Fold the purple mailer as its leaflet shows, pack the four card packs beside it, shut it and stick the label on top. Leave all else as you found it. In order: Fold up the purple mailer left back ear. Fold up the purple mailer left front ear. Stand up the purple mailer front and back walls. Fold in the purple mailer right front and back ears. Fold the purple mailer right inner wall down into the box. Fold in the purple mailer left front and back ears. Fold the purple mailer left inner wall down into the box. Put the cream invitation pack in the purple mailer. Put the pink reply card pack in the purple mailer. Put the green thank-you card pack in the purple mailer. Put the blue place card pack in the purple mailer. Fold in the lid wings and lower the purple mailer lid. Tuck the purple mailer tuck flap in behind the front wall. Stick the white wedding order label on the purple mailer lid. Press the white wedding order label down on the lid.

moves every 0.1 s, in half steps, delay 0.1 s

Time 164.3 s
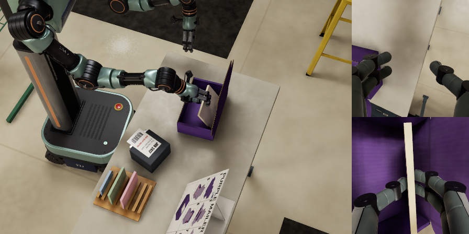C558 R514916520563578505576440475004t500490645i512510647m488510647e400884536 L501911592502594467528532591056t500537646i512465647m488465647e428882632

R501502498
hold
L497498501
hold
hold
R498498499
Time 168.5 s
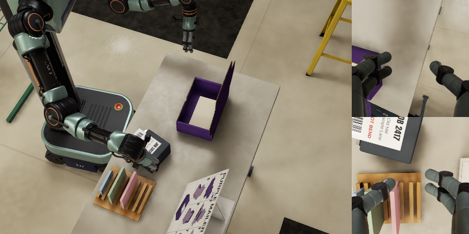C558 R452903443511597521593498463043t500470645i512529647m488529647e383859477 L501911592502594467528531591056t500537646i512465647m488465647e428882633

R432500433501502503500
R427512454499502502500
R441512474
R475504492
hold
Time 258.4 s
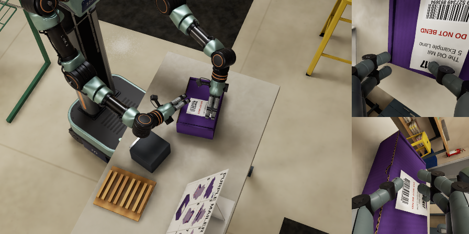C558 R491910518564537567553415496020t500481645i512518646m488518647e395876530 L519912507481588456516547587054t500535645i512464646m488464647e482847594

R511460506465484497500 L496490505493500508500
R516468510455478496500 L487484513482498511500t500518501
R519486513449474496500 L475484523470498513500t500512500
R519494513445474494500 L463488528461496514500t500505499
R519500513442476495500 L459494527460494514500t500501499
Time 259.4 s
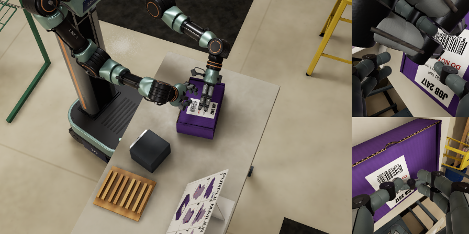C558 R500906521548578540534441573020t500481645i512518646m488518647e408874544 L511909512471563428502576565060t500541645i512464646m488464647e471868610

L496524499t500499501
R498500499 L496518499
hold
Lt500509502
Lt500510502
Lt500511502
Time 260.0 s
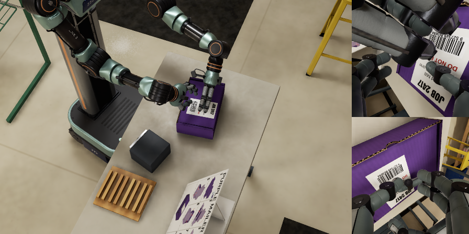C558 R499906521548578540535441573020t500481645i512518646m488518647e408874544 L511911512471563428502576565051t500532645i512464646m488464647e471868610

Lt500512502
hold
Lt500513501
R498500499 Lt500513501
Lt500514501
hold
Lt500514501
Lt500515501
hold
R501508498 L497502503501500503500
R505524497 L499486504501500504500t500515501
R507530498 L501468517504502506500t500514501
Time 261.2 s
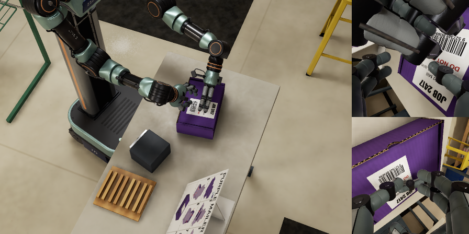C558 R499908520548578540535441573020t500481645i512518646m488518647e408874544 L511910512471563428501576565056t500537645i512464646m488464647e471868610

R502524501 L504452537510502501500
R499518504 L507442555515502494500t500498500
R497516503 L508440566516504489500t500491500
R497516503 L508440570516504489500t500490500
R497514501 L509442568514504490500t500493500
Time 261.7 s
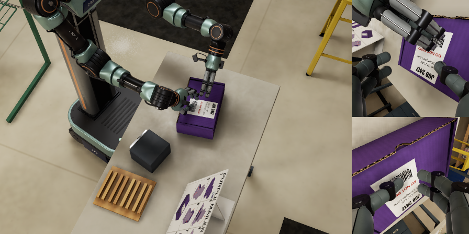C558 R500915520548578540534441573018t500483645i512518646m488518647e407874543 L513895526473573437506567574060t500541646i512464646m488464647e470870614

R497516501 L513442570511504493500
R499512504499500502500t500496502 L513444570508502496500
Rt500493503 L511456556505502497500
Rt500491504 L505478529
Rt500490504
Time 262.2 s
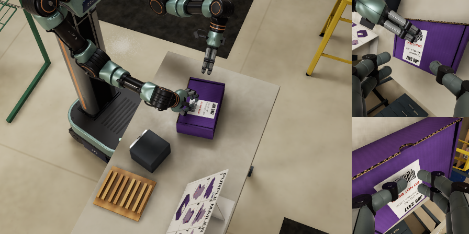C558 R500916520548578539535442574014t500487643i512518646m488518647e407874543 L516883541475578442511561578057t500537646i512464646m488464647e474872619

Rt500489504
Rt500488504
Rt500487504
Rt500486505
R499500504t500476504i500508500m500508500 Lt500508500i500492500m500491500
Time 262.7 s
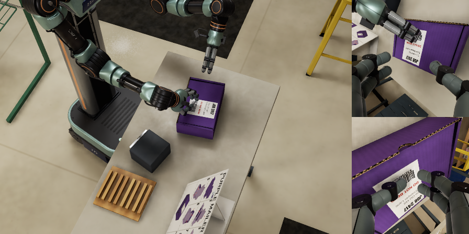C558 R500915520548578539535442574015t500486644i512518646m488518647e407874543 L516883541475578442511561578057t500537646i512464646m488464647e474872619

R499486504t500464502i500517500m500517500 Lt500516500i500483500m500483500
R491468489t500453498i500524500m500524500 Lt500516500i500483500m500483500
R479452468t500447493i500526500m500526500
R472444453t500455490i500522500m500522500
R468438445t500484497 L496498499
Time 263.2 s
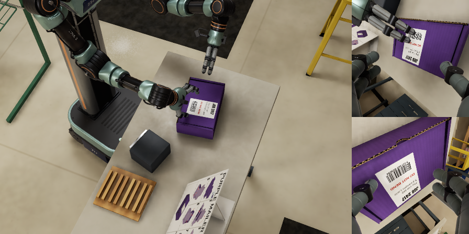C558 R497906515548579539535442573103t500428640i512548647m488548647e406874539 L516884541475578442511561578091t500554646i512446647m488446647e474872619

R465436442t500512504
R465436442t500521507i500502500
R465436442t500517504
R466438444
R473450455
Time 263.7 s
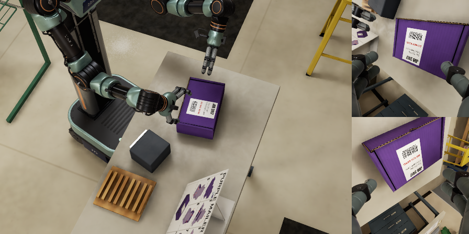C558 R488889498548578539535442573094t500443645i512554647m488554647e402870523 L516884541475578442511561578092t500555646i512446647m488446647e474872619

R488476479
hold
hold
hold
hold
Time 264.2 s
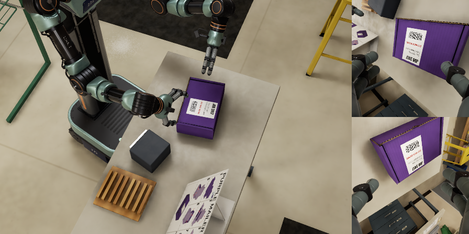C558 R487886495548578540535442573093t500444645i512554647m488554647e401868520 L516884541475578442511561578092t500555646i512446647m488446647e474872619

R497498503
hold
hold
R499498504
hold
hold
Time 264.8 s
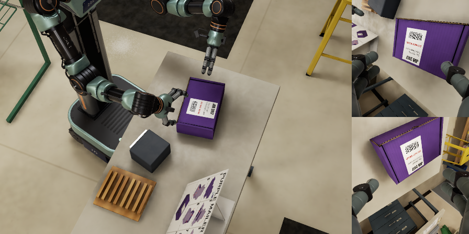C558 R487886496548578540535442573093t500444645i512554647m488554647e401869520 L516884541475578442511561578092t500555646i512446647m488446647e474872619

hold
hold
hold
hold
hold
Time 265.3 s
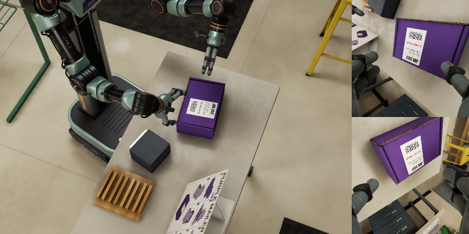C558 R486886496548578540535442573093t500444645i512554647m488554647e401869520 L516884541475578442511561578092t500555646i512446647m488446647e474872619

hold
hold
hold
hold
hold
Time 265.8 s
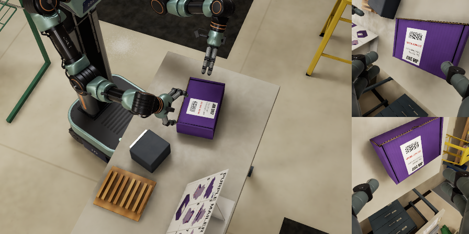C558 R487886496548578540535442573093t500444645i512554647m488554647e401869520 L516884541475578442511561578092t500555646i512446647m488446647e474872619

done
